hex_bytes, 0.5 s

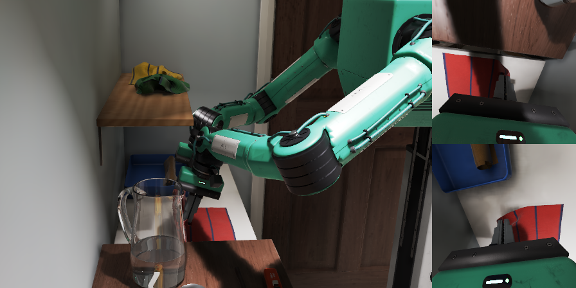R -80 537 1310, -31 95 -3, 95 31 9, 3. L -59 537 1106, -31 95 -3, -94 -31 -11, 2. Base. Camera 618, 1 30 96, 100 -2 0

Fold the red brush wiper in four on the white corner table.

7B6A3A7A87A77FE802F758455CD7A385C7F67FCF9C800800800
